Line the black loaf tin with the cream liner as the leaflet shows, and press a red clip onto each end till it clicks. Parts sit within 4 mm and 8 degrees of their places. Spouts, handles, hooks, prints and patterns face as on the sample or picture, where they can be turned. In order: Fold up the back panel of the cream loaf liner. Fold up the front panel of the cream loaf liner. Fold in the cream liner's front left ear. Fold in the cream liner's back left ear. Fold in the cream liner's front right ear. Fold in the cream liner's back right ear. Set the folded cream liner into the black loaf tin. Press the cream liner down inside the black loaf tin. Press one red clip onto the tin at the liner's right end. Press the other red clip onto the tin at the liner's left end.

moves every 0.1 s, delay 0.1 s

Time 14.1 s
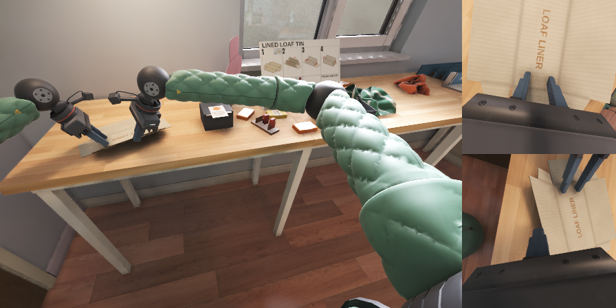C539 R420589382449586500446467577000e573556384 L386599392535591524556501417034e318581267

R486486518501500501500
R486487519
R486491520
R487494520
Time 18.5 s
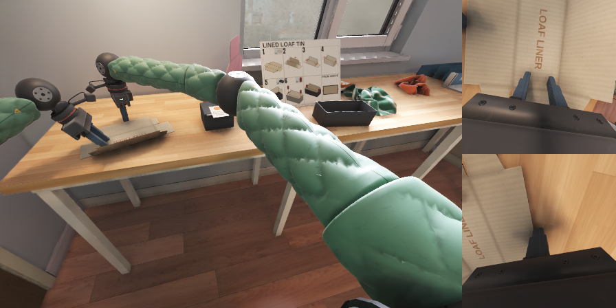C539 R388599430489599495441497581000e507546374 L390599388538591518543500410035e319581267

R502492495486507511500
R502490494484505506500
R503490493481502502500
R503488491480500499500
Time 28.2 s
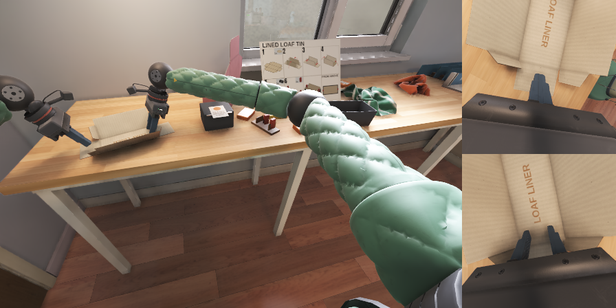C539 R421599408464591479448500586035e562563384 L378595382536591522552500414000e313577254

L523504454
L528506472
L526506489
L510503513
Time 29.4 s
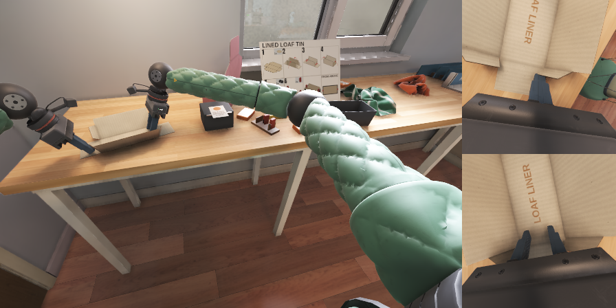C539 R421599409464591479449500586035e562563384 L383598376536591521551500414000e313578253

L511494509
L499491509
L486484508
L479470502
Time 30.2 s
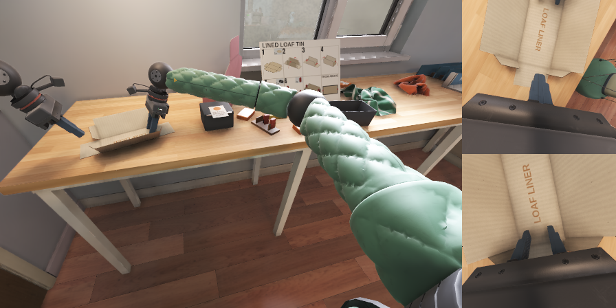C539 R421599409464591479449500586035e562563384 L379583380536591522552500414000e314574257

hold
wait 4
L501499499
hold
hold
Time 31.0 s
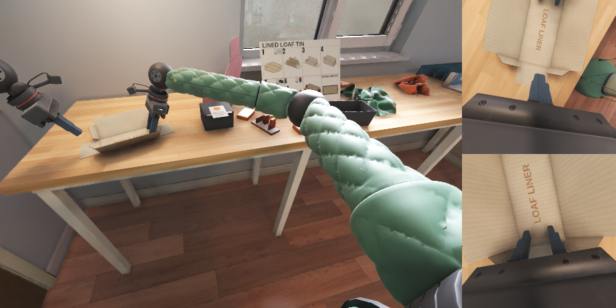C539 R421599409464591479449500586035e562563384 L378582380536591522552500414000e314574257

hold
R504498500 L499490497500500500540
R507489502500501500500 L499482494501500501500
R509480504498508500500 L511479491505500504500
R511474504497515499500 L525481488509499508500
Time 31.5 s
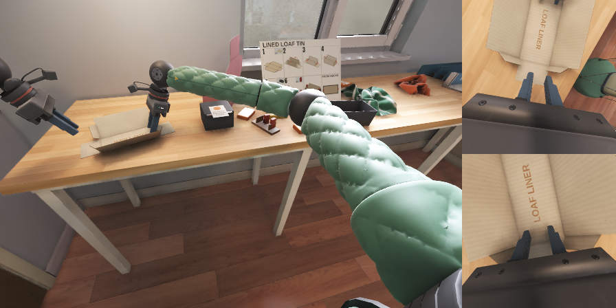C539 R423597409464591479450500587035e563562384 L378578378535591523552501414034e314572256

R511475505496518499500 L535488488512499511500
R510476505496519499500 L537494491514499512500
R509478506495520499500e506486500 L538499493514499513500
R510478506495520498540e506486500 L538500493514499513500e502503509
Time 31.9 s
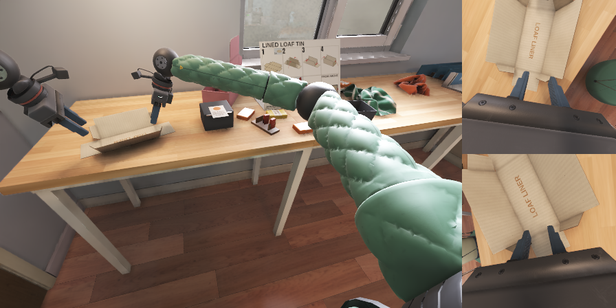C539 R426587411460590483474506596035e568557384 L391574374521590539551524417040e313571256

R511477505496520498540 L539499492514499513500e504502514
R511478503496519499540 L538497491514499512500
R511477504496520499540 L539499493514499512500
R512478505495519499540 L536503495514499512500
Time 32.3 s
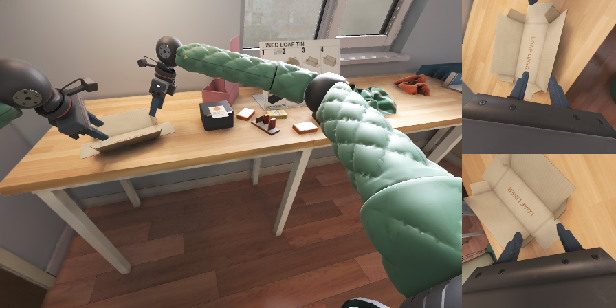C539 R430579414458590489502513599075e573550384 L406575371504582557546549426040e314571261

R511478504495519499500 L527511501512499511500
R512478504495520499500 L516516506510499509500
R512479504496520498500 L507515507
R513479504496519498500 L503511505502500502500
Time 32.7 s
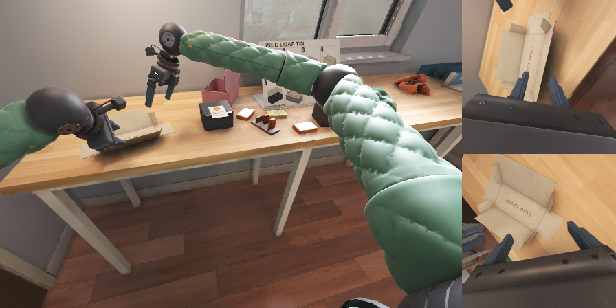C539 R434571415457590494527519594110e577545383 L415579372493572569539565435040e318575269

R513478502496519498500 L501505502
R514478502496519499500 L501502500
R514478503496520499500 L501499500
R514479504495520499500
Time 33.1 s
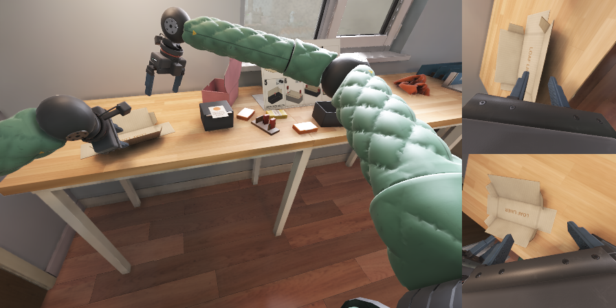C539 R440562417459591501555524580110e581538382 L416582373492571570538567436040e319577270

R514478503495520499500
R515479502495519498500e503484497
R515480502496519498500
R516479502496520498500
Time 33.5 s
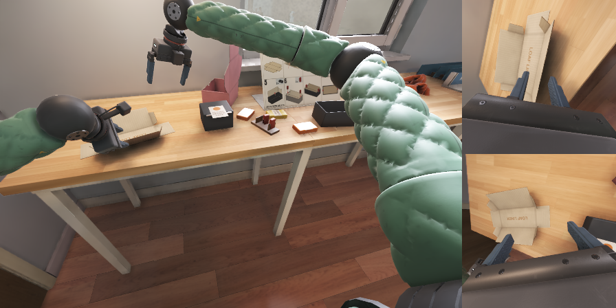C539 R444555418461592505573527562110e584531380 L416582373492571570538567436040e319577270

R516479502496520499500
R516480501496519499500
R514482501496517499500
R512485500496514499500
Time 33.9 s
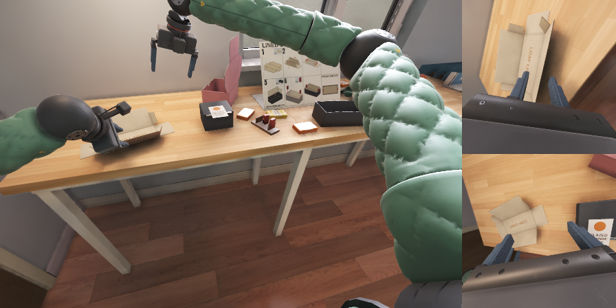C539 R450547420465593510588529538110e587524378 L416582373492571570538567436040e319577270

R508490500498509499500
R506493500499506499500
hold
hold
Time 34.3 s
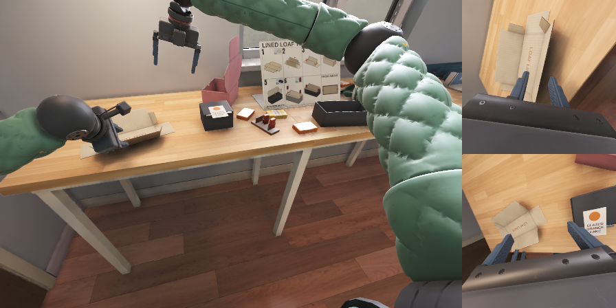C539 R454543420469594512593528523110e589521377 L416582373492571570538567436040e318577270

hold
hold
L502508509
L502517518
L501520520
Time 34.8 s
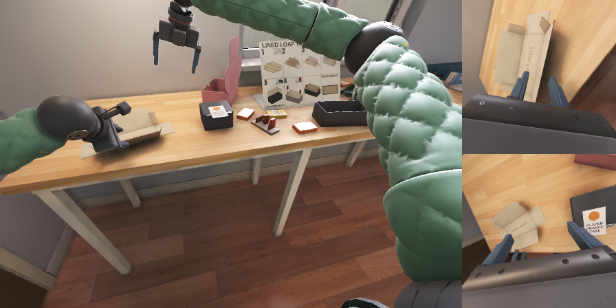C539 R454543420469594512593528523110e589521377 L416583375492571570538567436040e319578270

L500514515
L499507508
L501501502
hold
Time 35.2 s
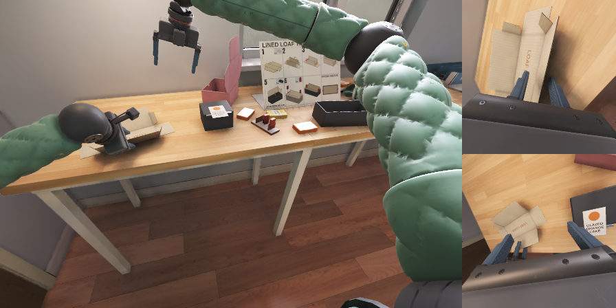C539 R454543420469594512593528523110e589521377 L415590381492571570538567436040e321581272

L502498499500500500497
L501499500500500500497
L501499500500500500497
L501498499
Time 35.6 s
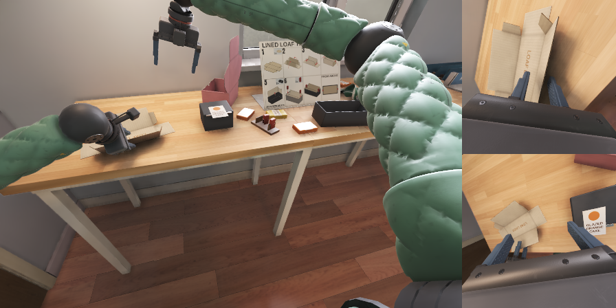C539 R454543420469594512593528523110e589521377 L415590381492571570538567436037e321581272

L501498499500500500497
L501498499
L501498499500500500497
hold
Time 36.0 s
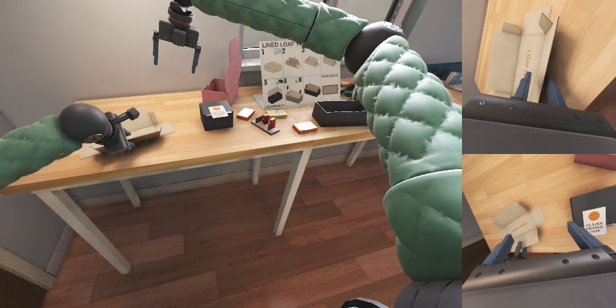C539 R454543420469594512593528523110e589521377 L415590381492571570538567436031e321581272

L501498499501500500497
hold
L501499499500500500497
hold
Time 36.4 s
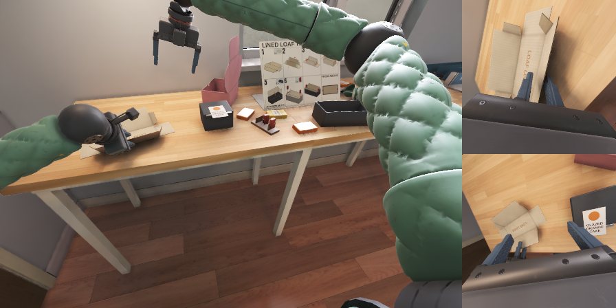C539 R454543420469594512593528523110e589521377 L415590381492571570538567436025e320581272

L501499500500500500497
hold
L501498499500500500497
hold
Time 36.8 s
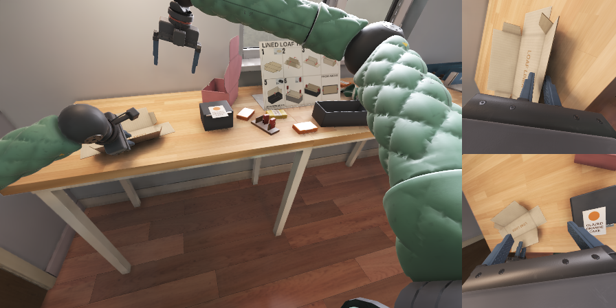C539 R454543420469594512593528523110e589521377 L415590381492571570538567436019e320582272

L502498499500500501497
hold
L501498500500500500497
hold
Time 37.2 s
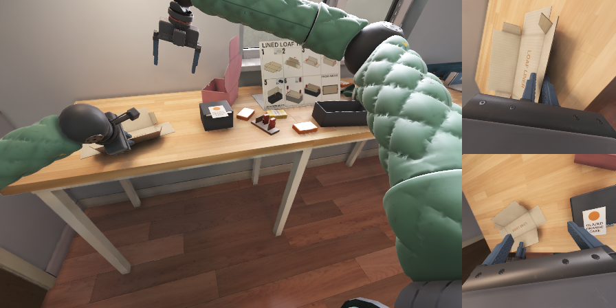C539 R454543420469594512593528523110e589521377 L415590381492571570538567436013e321581272

L501498499500500500497
hold
L502499499500500500497
hold
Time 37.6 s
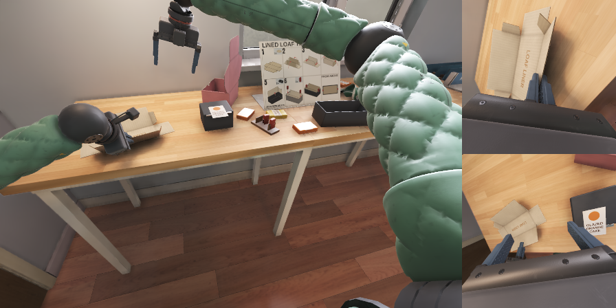C539 R454543420469594512593528523110e589521377 L415590381492571570538567436005e321581272

hold
hold
L501491499
L501480499e500490506
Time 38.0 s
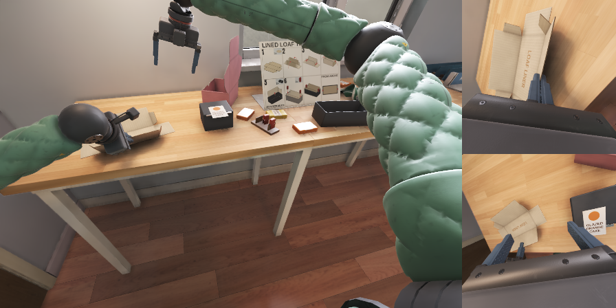C539 R454543420469594512593528523110e588521377 L415590381492571570538568437000e321581272

L499463497500503500500
L497451493500508500500
L496444485500512500500
L497447477500514500500
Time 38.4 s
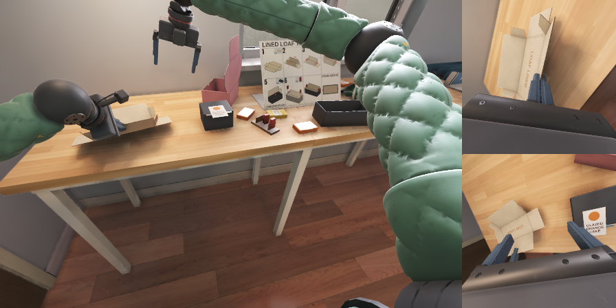C539 R454543420469594512593528523110e589520377 L414574379497571570533567434000e319574272

L499453468500514500500
L501463465500513500500
L501473470501510500500
L502485480501507500500
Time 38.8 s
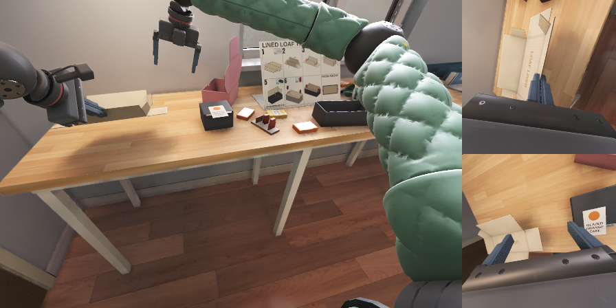C539 R454543420469594512593528523110e589521377 L413557367510571570520567429000e314565262

L502493490
hold
L502498498
hold
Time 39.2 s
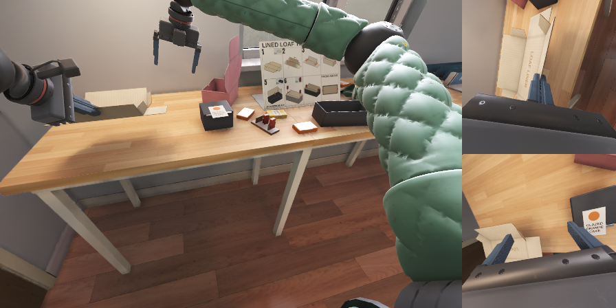C539 R454543420469594512593528523110e589521377 L414555363513570570517568428000e312564258

hold
hold
hold
B499496499
B499488497
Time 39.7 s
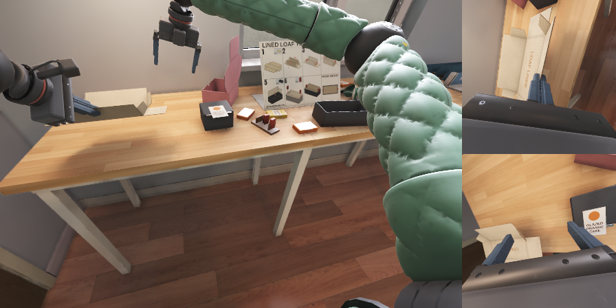C539 R454543420469594512593528523110e589521377 L414555363513570570517568428000e312564258

B498478495
B497469493
L504498500500500501500 B495461491
B495454489
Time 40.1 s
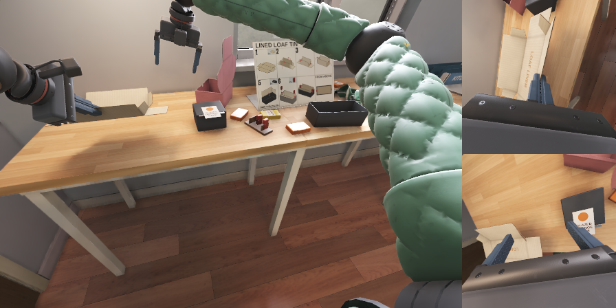C539 R455543420469594512593528523110e591521377 L415555363514570570517568428000e314564259

B494446487
B493440486
B492434484
B492432483
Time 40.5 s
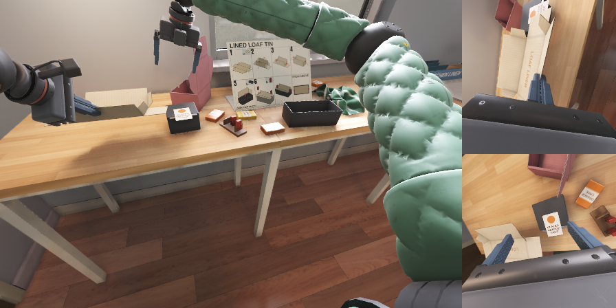C539 R454543420469594512593528523110e590521377 L414555363513570570517568428000e313564258

B492428482
R501498499 B491426483
B491425482
B491427482
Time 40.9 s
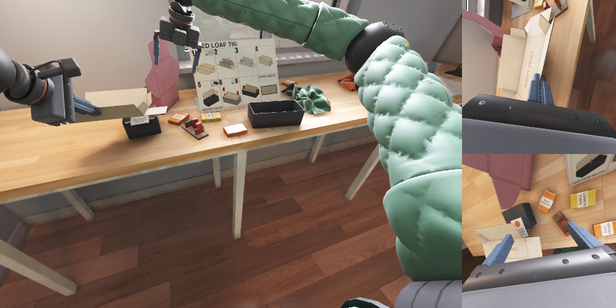C539 R454543420469594512593528523110e594521377 L414555363513570570517568428000e317564260

B492428482
B492431484
B492434484
B493440486
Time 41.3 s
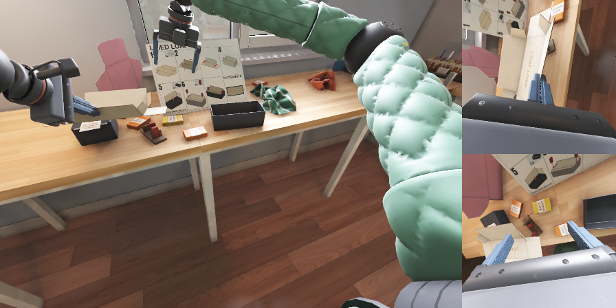C539 R454543420469594512593528523110e593520377 L413555363513570570517568428000e316564259

B494447487
B495455489
B496462491
B497471493
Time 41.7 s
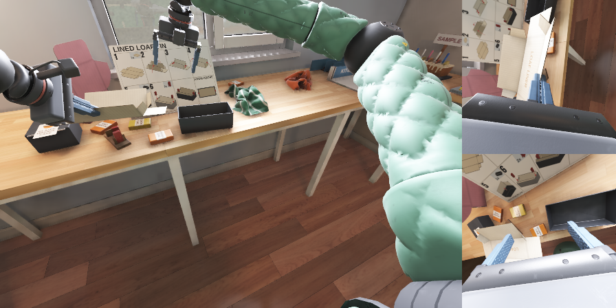C539 R454543420468594512593528523110e588520377 L413555363513571570517568428000e311564257

B498480495
B499489497
hold
hold
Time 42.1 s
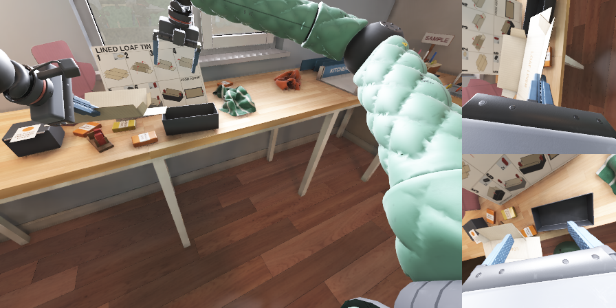C539 R454543420468594512593529523110e587521377 L413555363513571570517568428000e311564257

hold
hold
hold
hold
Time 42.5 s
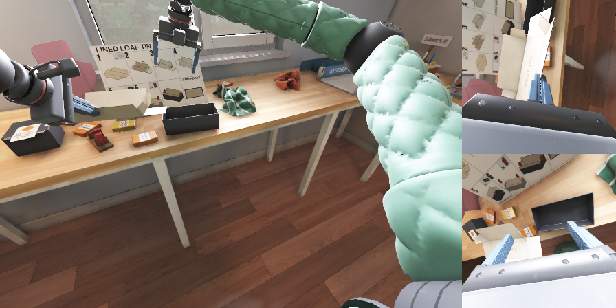C539 R454543420469594512593528523110e589520377 L414555363513570570517568428000e312564258

hold
hold
L504506501
L510512505
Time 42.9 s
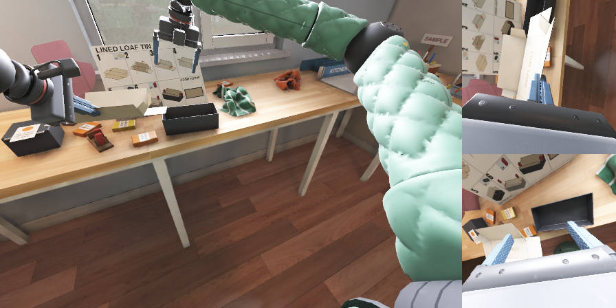C539 R454543420469594512593528523110e589521377 L414555363513571570517568428000e312564258

L522515515
L533512524
L541508529
L542502529
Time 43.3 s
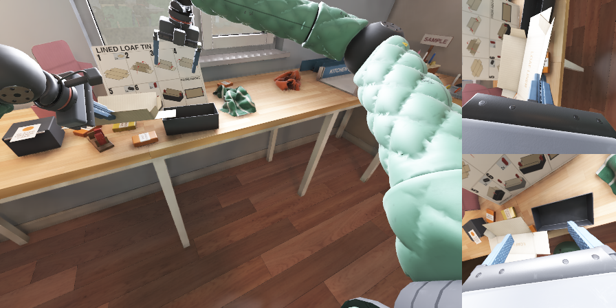C539 R454543420469594512593528523110e589521377 L421561369513571570517567428000e316568268

L543500530
L543499530500499500500e533503555
L543499529e532502550
L544499530
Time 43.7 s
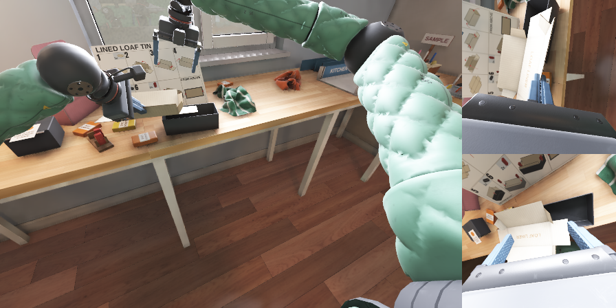C539 R454543420469594512593528523110e589520377 L438562381513571569517567428000e328570290

L543500530
L542501529
L539506527
L534512523
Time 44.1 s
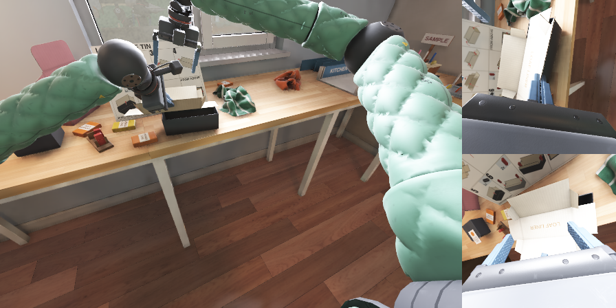C539 R454543420469594512593528523110e588520377 L453563392512571569518567428000e342569309

L523515516
L511513508
L503511501
L501508499
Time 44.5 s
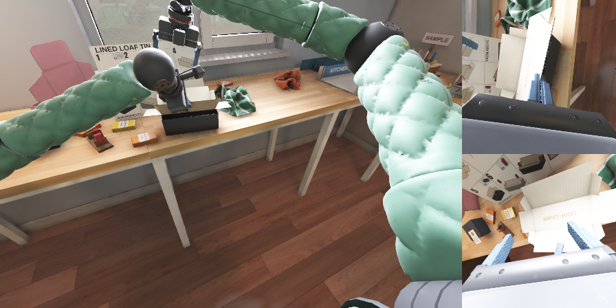C539 R454543420469594512593528523110e588520376 L465568401512571569518567428000e350572316

L500504499
hold
hold
hold
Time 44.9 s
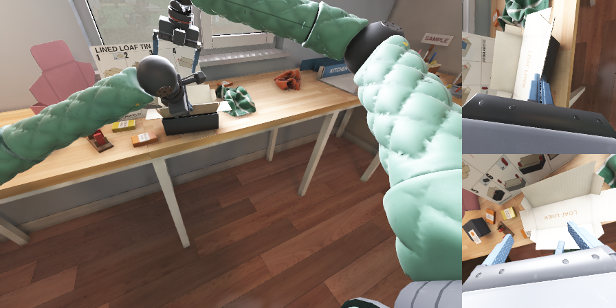C539 R454543420469594512593528523110e588520377 L466571401512571570518567428000e351574316

R502508499499500498500 L501499498500499500500
R504520500498499495500 L501499497
R506535501497499491500 L501499497
R507543502497499489500 L501499497
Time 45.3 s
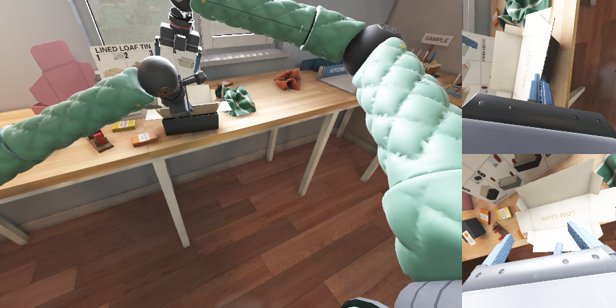C539 R455547420471595510594526523110e588522377 L466571401512571570518567428000e351574317

R508547502496498488500 L501500498
R508548501496498488500 L501501498
R509546501496499489500
R508541501497499489500
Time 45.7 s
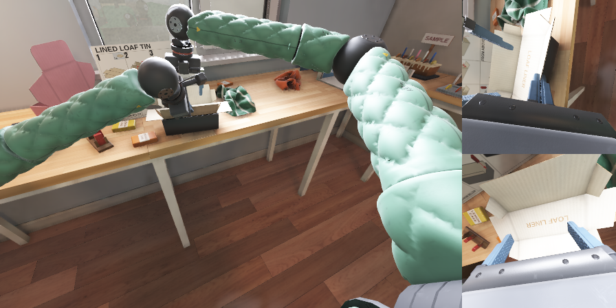C539 R458568421489599504597510524110e584527379 L466572400512571570518567428000e351574316

R506533501497499491500
R503521500499499494500 L500499499
R503513500
R501509499 L500499499500499500535
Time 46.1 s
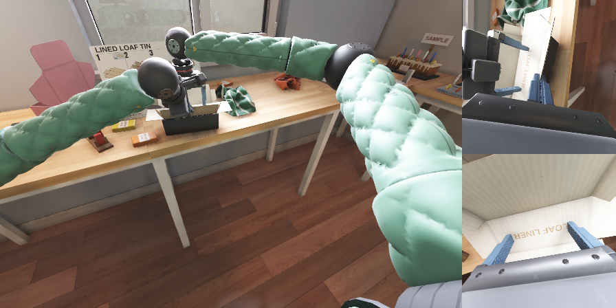C539 R460581422500600500597500525110e580531380 L466572400512571570518568429000e351575316

R501506499 L501499499
Re495503501 L501499499500500500500
hold
hold
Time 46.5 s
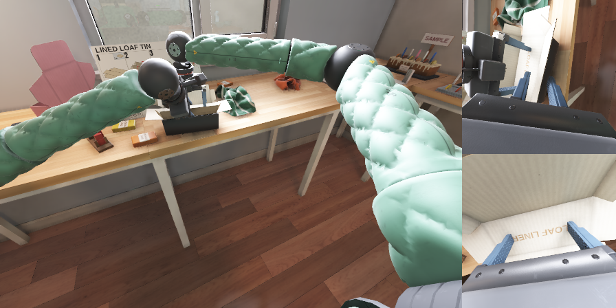C539 R460583422500600501597500525109e580532381 L466572400512571570519568429036e351575316

hold
hold
hold
L497484485
L490472471
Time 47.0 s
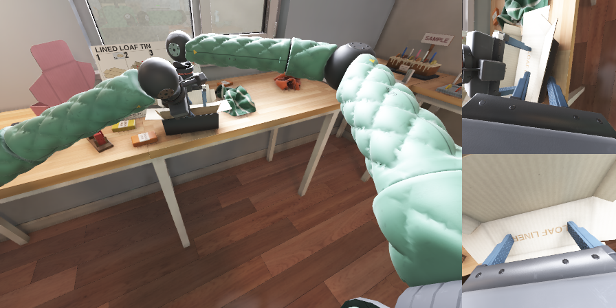C539 R460583422500600501597500525110e580531381 L466572400512571570519568429036e351575316

R500504499 L476471468
R500506499 L462483474
R500509499499500500500 L453491480
R500511499 L449497484
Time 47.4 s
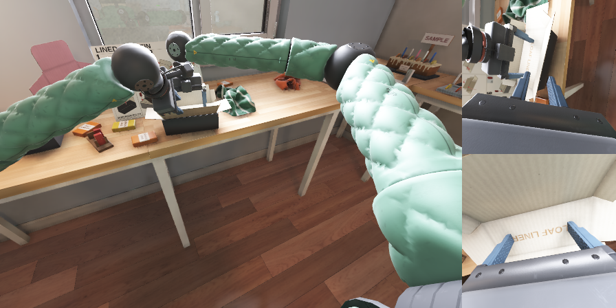C539 R460583422500600501597500525110e580532381 L457563390512570570519568429036e342570309

R500513499 L449498486
R501515499 L450499486
R501516499 L451498486e469499451
R501515500 L455499488
